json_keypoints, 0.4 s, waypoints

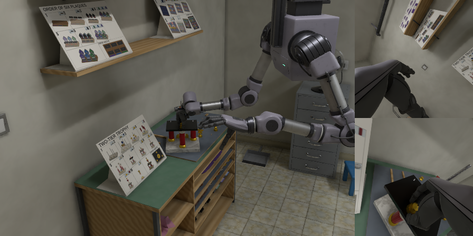R 515 -391 180, 0 1 -100, 34 -94 -1, 24, tips 14 26 123, 22 66 125, 5 65 124, -11 40 63, -27 38 56. L 420 286 427, 76 4 -65, -65 20 -73, 96, tips 15 12 123, 26 -105 124, 5 -106 125, -16 -106 122, -40 -102 103. Base. Camera 565 1411 975, -1 -92 -38, -100 3 -4
{"right": {"points": [515.5, -392.3, 300.0, 507.6, -370.3, 180.2, 522.7, -411.9, 179.8], "thumb": [13.9, 26.2, 123.5], "index": [22.1, 65.6, 125.1], "middle": [5.0, 65.3, 124.0], "ring": [-11.4, 40.1, 62.6], "little": [-27.2, 37.9, 56.4]}, "left": {"points": [329.8, 281.1, 505.5, 382.9, 297.5, 384.3, 458.0, 274.0, 469.5], "thumb": [15.0, 12.0, 123.1], "index": [25.9, -105.4, 124.4], "middle": [5.0, -106.2, 125.3], "ring": [-16.1, -106.4, 121.7], "little": [-39.7, -102.0, 103.2]}, "base": [0.0, 0.0, 0.000]}

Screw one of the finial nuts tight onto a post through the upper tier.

{"right": {"points": [516.0, -393.2, 300.0, 508.1, -382.8, 180.1, 523.1, -401.6, 179.9], "thumb": [18.2, 58.6, 111.2], "index": [21.1, 49.6, 119.7], "middle": [5.0, 51.0, 118.5], "ring": [-11.3, 39.9, 62.5], "little": [-27.2, 37.9, 57.8]}, "left": {"points": [329.7, 280.6, 505.2, 382.8, 297.1, 384.1, 457.9, 273.6, 469.4]}, "base": [-0.1, -0.3, 0.000]}
